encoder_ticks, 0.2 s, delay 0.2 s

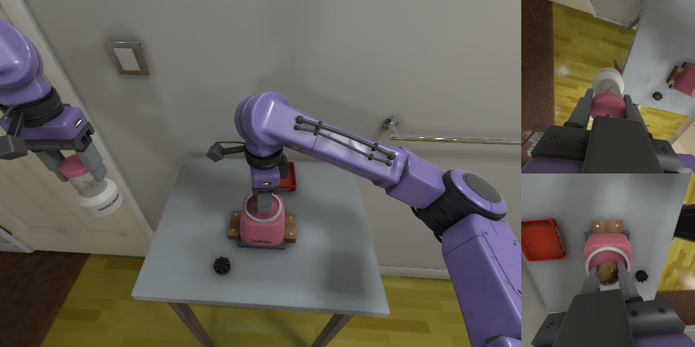R joints 82 24 109 98 -44 -136 -148, 472 -44 119, 0 0 -100, -100 -1 0, 35. L joints 156 44 33 100 -18 -101 56, 482 286 226, 0 0 -100, -9 -100 0, 52. Torso joints 677. Base. Camera 130 -7 565, 68 -6 -73, -9 -100 0
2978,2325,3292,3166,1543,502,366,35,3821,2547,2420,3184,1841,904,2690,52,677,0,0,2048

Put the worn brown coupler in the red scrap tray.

2996,2324,3289,3162,1562,498,370,23,3822,2547,2420,3184,1842,903,2690,42,677,0,0,2048
